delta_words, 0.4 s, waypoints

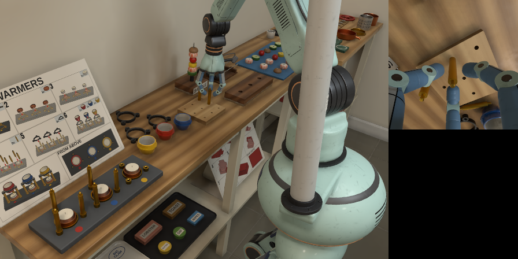R 97 663 1260, 0 100 -1, -11 -1 -99, 27, tips 0 -22 146, 19 11 147, -19 11 147. Base. Camera 737, 3 55 83, 100 -6 0

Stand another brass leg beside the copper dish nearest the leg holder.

R right 0 close 14t500507500i495497500m505497500 B500500500
